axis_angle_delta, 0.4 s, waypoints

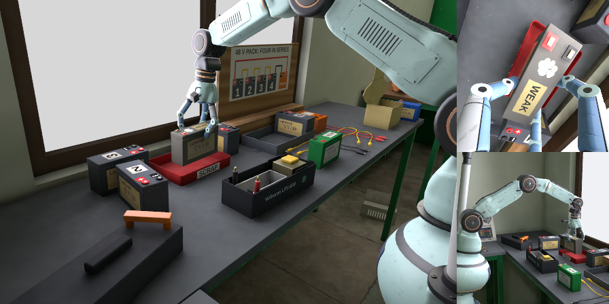R 626 80 132, 5 10 -99, 99 13 6, 64, tips 0 -34 147, 36 25 147, -33 27 146. Base. Camera -140 639 438, 69 -62 -37, -65 -76 4

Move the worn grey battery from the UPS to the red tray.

position: 0.7 -0.1 0.1; rotation: 0.21 0.95 -0.21 2.4; gripper: 5.0; thumb: 0.0 3.5 -1.6; index: -0.8 -2.3 -0.5; middle: 1.0 -2.6 -0.6
base: 0.0 0.0 0.0
